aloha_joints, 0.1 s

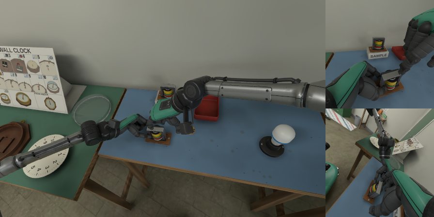R joints -38 127 37 117 132 -35 -42, 447 -134 122, 0 -1 -100, 29 96 -1, 53, tips 15 0 124, 15 93 125, 6 44 74, -10 40 66, -21 39 59. L joints 73 39 -87 103 58 -29 69, 492 -69 35, -21 -64 -74, -95 30 1, 8, tips 18 -30 124, 18 -61 126, 6 -45 63, -10 -43 56, -22 -42 50. Torso joints 216. Base. Camera 152 -157 617, 61 3 -79, -8 -99 -10
[1.279, 0.679, -1.514, 1.806, 1.010, -0.507, 1.204, 0.08, 0.018, -0.030, 0.124, 0.018, -0.061, 0.126, 0.006, -0.045, 0.063, -0.010, -0.043, 0.056, -0.022, -0.042, 0.050, -0.661, 2.208, 0.654, 2.040, 2.296, -0.611, -0.728, 0.55, 0.015, 0.000, 0.124, 0.015, 0.093, 0.125, 0.006, 0.044, 0.074, -0.010, 0.040, 0.066, -0.021, 0.039, 0.059, 0.216, 0.000, 0.000, 0.000]

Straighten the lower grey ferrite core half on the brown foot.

[1.280, 0.679, -1.510, 1.815, 0.977, -0.529, 1.217, 0.00, 0.017, -0.049, 0.118, 0.019, -0.040, 0.118, 0.006, -0.045, 0.063, -0.010, -0.044, 0.055, -0.022, -0.042, 0.050, -0.664, 2.211, 0.654, 2.039, 2.296, -0.608, -0.728, 0.55, 0.015, 0.001, 0.124, 0.015, 0.093, 0.125, 0.006, 0.044, 0.075, -0.010, 0.040, 0.066, -0.021, 0.039, 0.059, 0.216, 0.000, 0.000, 0.000]
